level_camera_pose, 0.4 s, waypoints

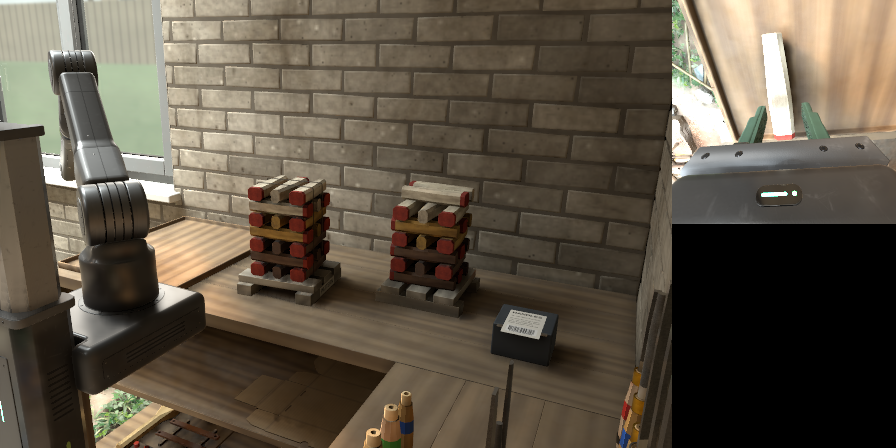R -676 550 1631, 1 100 0, 89 0 -45, 47. Base. Camera 625, 0 29 96, 100 -1 0
R331637658501600500589500455047 B500500500

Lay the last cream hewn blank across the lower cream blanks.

R329638658500600500590500456047
